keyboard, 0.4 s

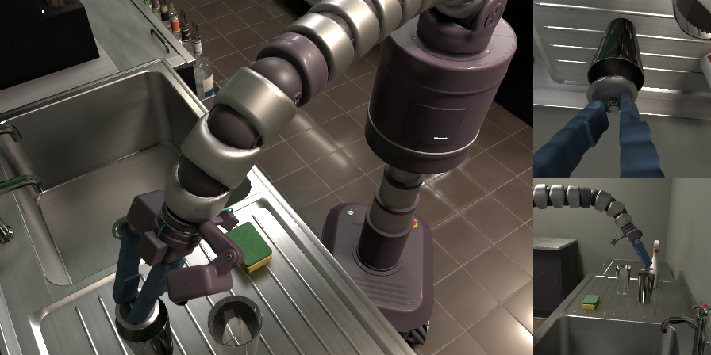R -196 686 326, -44 85 -27, 70 14 -70, 19. Camera 878, 0 76 65, 100 0 0

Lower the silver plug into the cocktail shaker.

> f26 s2 i1 e1 l1 x10
